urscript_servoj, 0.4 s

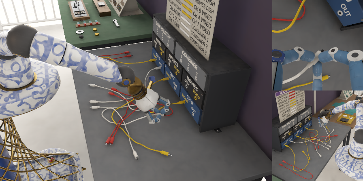R joints 75 62 54 90 125 -24 -113, 594 -342 912, 56 -2 -83, 26 -94 20, 10, tips 0 -15 132, 10 5 132, -12 6 132. Torso joints 571. Base. Camera 274 -1065 1628, 23 76 -60, 96 -29 -1
servoj([1.3083, 1.0813, 0.9427, 1.5781, 2.1755, -0.4215, -1.9787])
rq_move(237)
set_thumb([0.000, -0.015, 0.132])
set_index([0.010, 0.005, 0.132])
set_middle([-0.012, 0.006, 0.132])
set_torso([0.571])
set_base([0.000, 0.000, 0.0000])

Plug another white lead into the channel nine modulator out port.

servoj([1.2441, 1.3287, 0.9732, 1.4264, 2.0156, -0.1614, -2.1542])
rq_move(255)
set_thumb([0.000, -0.008, 0.127])
set_index([0.009, 0.004, 0.132])
set_middle([-0.004, -0.002, 0.124])
set_base([0.000, 0.000, -0.0003])
